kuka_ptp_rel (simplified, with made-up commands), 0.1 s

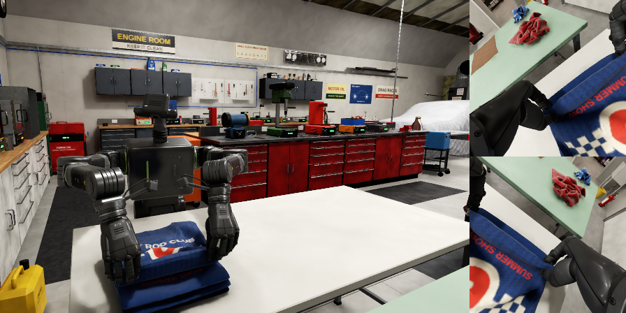R joints 106 20 -94 41 95 -69 14, 714 -180 900, -23 7 -97, 96 17 -22, 3, tips 15 35 124, 22 53 126, 5 54 126, -13 48 122, -27 49 109. L joints 105 4 -91 41 84 -71 39, 700 24 901, -22 -11 -97, -98 3 21, 5, tips 18 -31 126, 22 -50 126, 5 -52 125, -13 -47 122, -27 -49 109. Torso joints 183. Base. Camera 1395 -212 1287, -91 39 -16, 40 92 1

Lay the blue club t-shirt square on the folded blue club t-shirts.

R: PTP_REL {A1 -0.29, A2 -0.35, A3 0.09, A4 -0.72, A5 -0.01, A6 0.16, A7 -0.40}
R: GRIP(0.5)
L: PTP_REL {A1 -0.26, A2 -0.28, A3 0.05, A4 -0.68, A5 -0.06, A6 0.22, A7 -0.39}
L: GRIP(0.0)
